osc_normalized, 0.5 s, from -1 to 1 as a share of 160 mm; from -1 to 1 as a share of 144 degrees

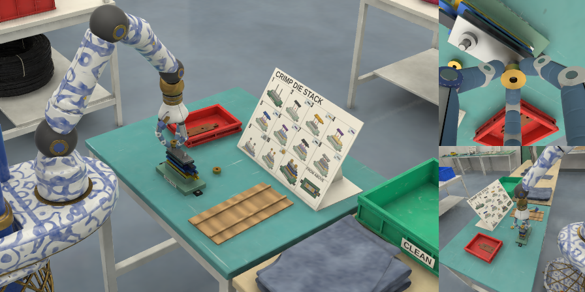R 452 31 125, 1 0 -100, -8 100 -1, 22, tips 0 -18 145, 17 8 145, -17 12 146. Base. Camera -522 -1468 1279, 51 66 -55, 80 -60 1

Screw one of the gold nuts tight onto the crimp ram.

[-0.004, 0.007, 0.000, 0.006, -0.001, -0.436, 0.90, 0.000, 0.000, 0.000, -0.006, 0.008, 0.000, -0.011, -0.001, 0.003, 0.000, 0.000, 0.000]
